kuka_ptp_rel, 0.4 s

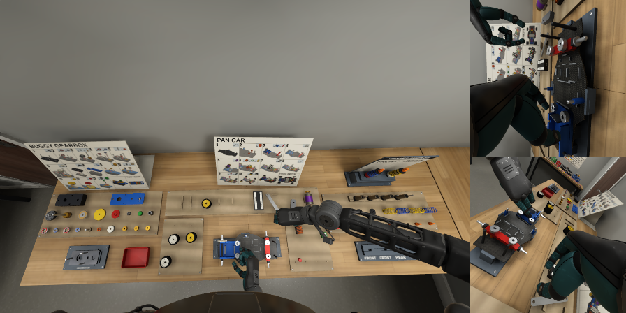R joints 28 74 -86 123 76 -27 -55, 222 -205 111, 0 0 -100, -1 100 0, 17, tips 15 25 124, 15 70 125, 7 44 74, -10 40 66. L joints -18 8 -87 90 -70 -97 46, 77 -15 76, 32 63 -71, -87 49 4, 28, tips 15 -17 125, 15 -77 126, 6 -43 74, -10 -40 66. Torso joints 657. Base. Head 0 69. Camera 216 0 887, 36 0 -93, 0 -100 0

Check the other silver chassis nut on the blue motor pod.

R: PTP_REL {A1 -0.01, A2 -0.04, A3 -0.01, A4 -0.01, A5 -0.06, A6 0.01, A7 0.05}
R: GRIP(17.3)
L: PTP_REL {A1 -2.09, A2 -7.34, A3 9.35, A4 -2.80, A5 1.97, A6 -6.81, A7 8.77}
L: GRIP(27.5)
